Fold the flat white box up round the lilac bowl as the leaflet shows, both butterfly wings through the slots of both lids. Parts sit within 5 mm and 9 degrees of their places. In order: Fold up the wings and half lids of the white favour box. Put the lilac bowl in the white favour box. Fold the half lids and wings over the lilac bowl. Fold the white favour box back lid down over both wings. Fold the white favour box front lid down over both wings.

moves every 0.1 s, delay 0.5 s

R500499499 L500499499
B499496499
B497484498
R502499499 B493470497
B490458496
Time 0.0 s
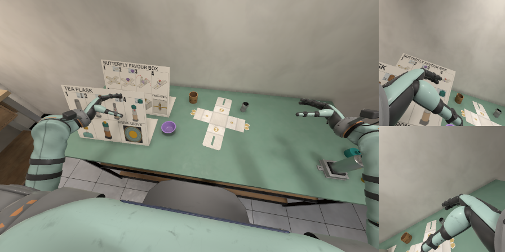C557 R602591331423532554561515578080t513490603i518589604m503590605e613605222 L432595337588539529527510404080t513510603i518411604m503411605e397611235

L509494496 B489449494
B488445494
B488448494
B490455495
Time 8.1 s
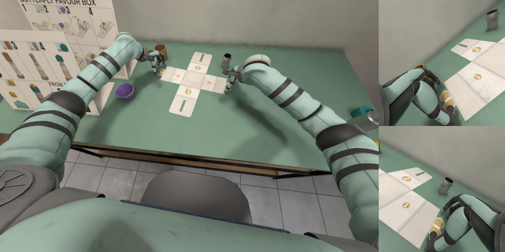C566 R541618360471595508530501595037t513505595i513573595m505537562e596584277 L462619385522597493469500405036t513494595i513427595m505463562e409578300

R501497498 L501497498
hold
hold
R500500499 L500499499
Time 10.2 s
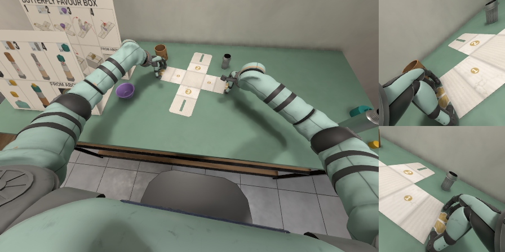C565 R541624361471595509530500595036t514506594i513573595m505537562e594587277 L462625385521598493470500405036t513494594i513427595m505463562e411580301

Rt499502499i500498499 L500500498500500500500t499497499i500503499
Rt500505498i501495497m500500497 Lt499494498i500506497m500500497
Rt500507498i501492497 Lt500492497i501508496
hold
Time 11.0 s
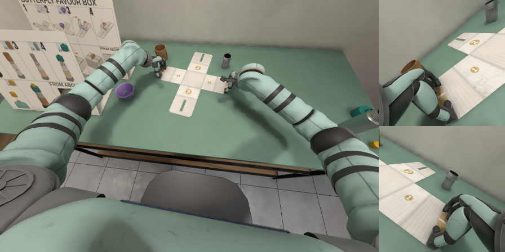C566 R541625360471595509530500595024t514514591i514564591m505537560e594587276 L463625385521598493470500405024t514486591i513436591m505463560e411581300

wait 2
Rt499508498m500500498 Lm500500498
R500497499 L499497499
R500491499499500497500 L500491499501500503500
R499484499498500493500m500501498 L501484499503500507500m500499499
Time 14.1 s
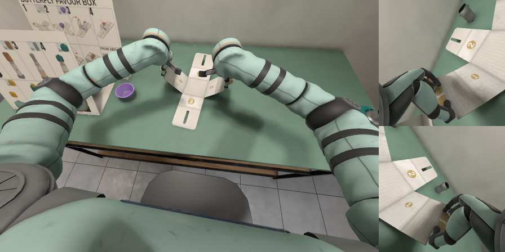C566 R536602346523597507527487595023t513515591i513564592m505538552e587575287 L472602363476595520473513405023t514485591i513436591m505462553e406573301

R501500491505499498500 L501501491
R505501496494498503500t501506498i501494498 L500502497493500501500t500493498
R510503500485498508500t501504499i501496499 L498503502483501501500t500492498
R513508502480497513500m500500501e523479498 L496508506476503499500t500493498e497480509
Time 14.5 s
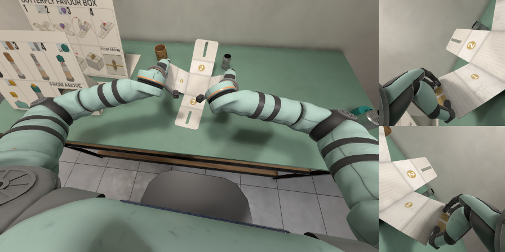C566 R536601339532586541524451584023t513515591i513564592m505538552e589581283 L472601356485584552478549416023t514485591i513436592m505462553e400581293

R515514503478496517500 L494514508473504497500t500492498e495478509
R515520501479496518500t500505498i500495498 L493519507473503495500e496484506
R513524499482497518500t500506498i500494498 L492523505475502493500
R510522499488499516500t501507498i501493498 L492522503482501492500
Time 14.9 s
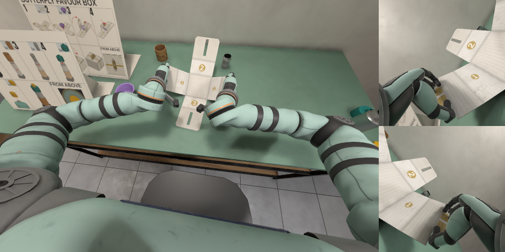C566 R537602336531584544522449583023t513515591i513564592m505538552e591582281 L472602353487583555478551417023t514485591i513436592m505462553e400582292

R508519499493500513500t501508498i501492498 L493519501488501492500
R506514498497499510500t501507498i501493498m500500499 L495514500493500493500t500494498i501506498
R503509498500500506500t501508498i501492498 L497509500497500495500t500496499i501504499
R501504498501500503500t501509498
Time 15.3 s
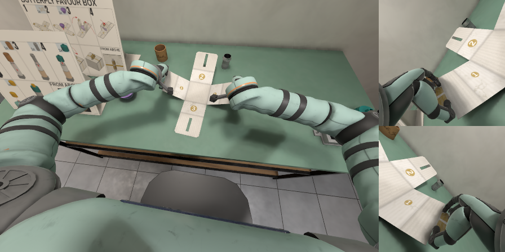C566 R542609336509598516525483595024t514515591i514564592m505538553e602575278 L470609355492598520475517405023t514485591i513436592m505462553e398575295

Lm500500501
Rt501508498i501493498 L500499499
Rt500505499i500495499
Rt500504499i500496499m500500501
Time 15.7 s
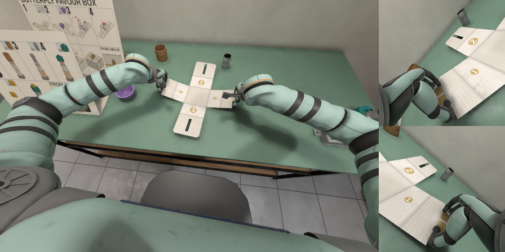C566 R545619336487599503525501597024t514514591i514564592m505538553e609577271 L467619356505600498475500403023t514485591i513436592m505462553e396575293

Rt500503499i500497499 Lt500497499
Rt500501500i500499500 Lt500499500i500501500
Rt500499500i500501500m500500499 Lt500501500i500499500
Rm500500499
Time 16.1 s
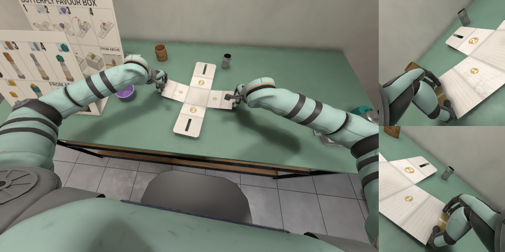C566 R545620336486599503525500597024t514514591i513564592m505538552e609577270 L467620356506600498475500403023t514485591i514436592m505462554e396575293

Rt499498500i500503500 Lt499502500i500497500
Rt498497500i500503500 Lt499503500i500497500
Rt500495501i500507501m500500501 Lt499505501i499493501m500500501
Rt500490507i499513508m500499505 Lt500510507i499487508m500501504
Ri499513508m500498506 Lt500509507i500487508m500501506
Ri500511507m500499506 Li500490507m500501506
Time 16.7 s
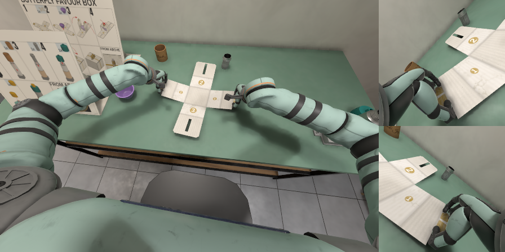C566 R545620336486599503525500597025t514514591i513564592m505538552e609577270 L467620356506600498475500403024t514486591i514435592m505462554e396575293

R500498499m500500505 L500498499500500499500i501495503m500500504
R501494499501500503500m500500504 L499494499499500496500i501498502m500500503
R502488498502500507500i502499501m500500503 L498488498498500492500i501501500
R504482496503500510500i501497500 L496481498497500487500i501503500
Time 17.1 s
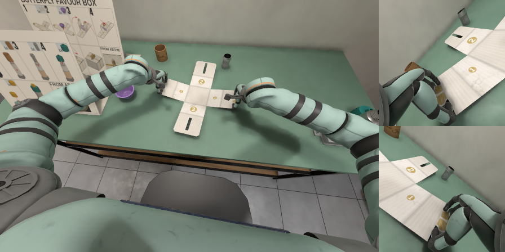C566 R545620336486599503525500597036t513507595i512574596m505537555e609577270 L467620356506600498475500403036t513493595i512425596m505463556e396575293

R504478495503500513500i500495499 L495477499496500484500i500505498
R503483497502500509500i499495498 L496483499497500488500i500504498
R501493498501500503500
hold
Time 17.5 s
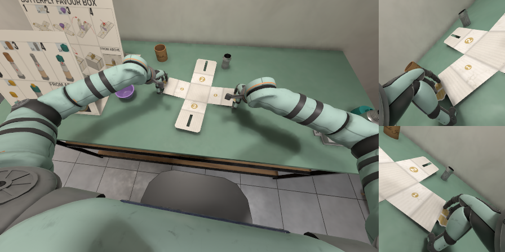C566 R545619336484599504525500597044t513503598i512582601m505536561e610577270 L467619356509600497475500403044t513497598i512418601m505463561e395575292

L500499499
hold
Lt500501501i500499502m500500503
Lt500505504i501495505m499497517
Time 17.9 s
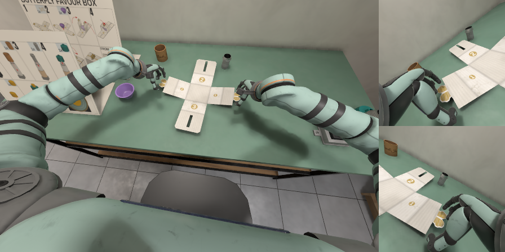C566 R546611335469595508525500597041t513503598i513577600m505536562e615575265 L466611356528596493475500403041t513497598i513423599m505464562e390572289

Lt500509506i503492506m498479536
Lt502510504i504490503m499458539
Lt502508501i504495501m499450526
Lt499504500i502496500m500467509
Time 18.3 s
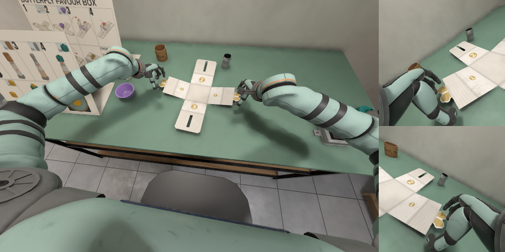C566 R546611335469595508525500597041t513503598i512576599m505536562e615575265 L466611355528596493475500403041t513498598i513423599m505464563e389572289

Lt498503500m500481501
hold
hold
hold
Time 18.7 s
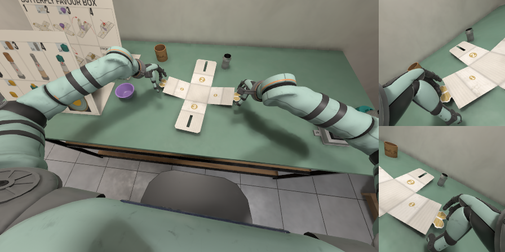C566 R546611335469595508525500597041t513503598i512576599m505536562e615575265 L466611356528596493475500403074t514508604i517413604m503429605e389572289

hold
Lm500500499
Rt500499501i501501501m500500502
Rt500496504i502505504m499502513
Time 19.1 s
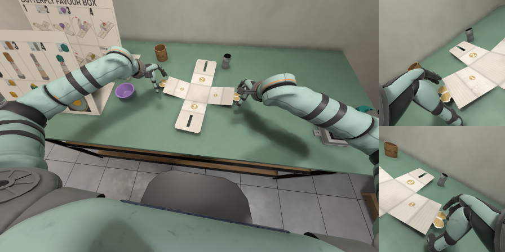C566 R546611335469595508525500597041t513503598i512576599m505536562e615575265 L466611356528596493475500403080t512511603i517411604m503411606e389572289

Rt502492505i503509505m499514531
Rt500489505i504511504m498540540
Rt500491502i504505502m499550530
Ri503503500m499537513
Ri501501500m500520501
Rt499499500m500509500
Rm500506500
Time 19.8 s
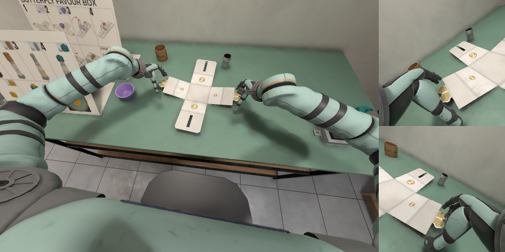C566 R546611335469595508525500597059t514495603i515586604m504547592e615575265 L466611356528596493475500403080t512511603i517411604m504411605e389572289

hold
hold
hold
hold
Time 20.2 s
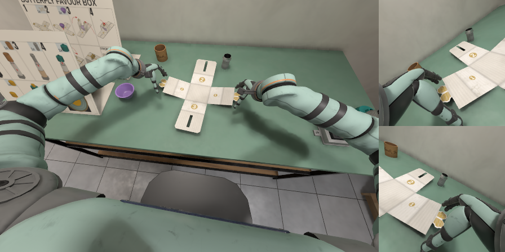C566 R546611335469595508525500597080t513490603i518590604m503586605e615575265 L466611356528596493475500403080t512511603i517411604m504411605e389572289

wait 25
L497494497502502501500t500494501i500505501m500502500
L492489494504503501500t500488501i500511501m500508500
L485486489506503501500t500484501i500515501m500513500
L479486486509504502500t500486500i500513500m500513500
L476487485510503502500t500488500i500512500m500513500
L474490485510502501500t500487500i500512500m500512500
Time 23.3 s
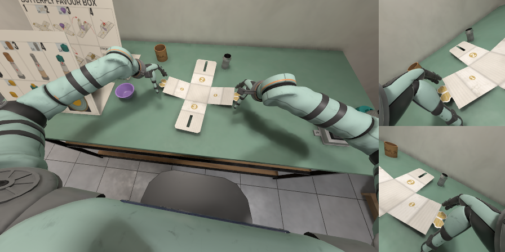C566 R546611335469595508525500597080t513490603i518589604m503590605e615575265 L466611356528596493475500403080t512511603i517411604m504411605e389572289

L473492485510501501500i500512500m500512500
L473493485510501501500t500494500i500507500m500512500
L474495485510501501500t500497500i500505500m500505500
L474496485510500501500t500497500i500503500m500505500
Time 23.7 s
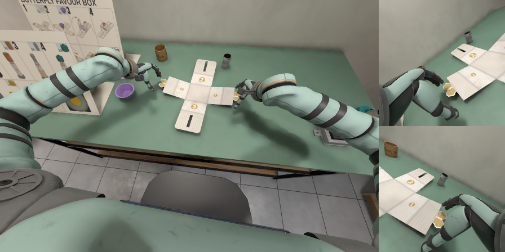C566 R546611335469595508525500597080t513490603i518589604m503590605e615575265 L458606351525597502469510405056t513494604i517427605m504424605e380566280

L474497484510499501500t500497500
L473499484511499501500t500499500m500501500
L473502485510498501500t501495499i500504499m500502500
L473504487510496502500t500499500i500501500m499500500
